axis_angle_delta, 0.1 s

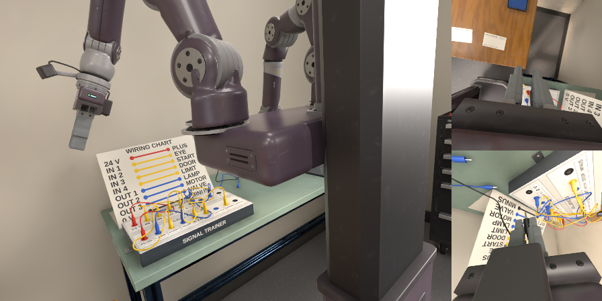R 422 -118 998, 35 55 -76, -87 48 -6, 11. L 303 406 1178, 0 43 -90, 100 1 0, 18. Base. Camera -329 429 1240, 81 -54 -22, -57 -81 -12

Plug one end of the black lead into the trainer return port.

right position: -0.1 1.2 -1.4; rotation: 0.98 0.00 -0.21 4.6; gripper: 0.0
left position: 0.0 0.0 0.0
base: 0.0 0.0 0.0
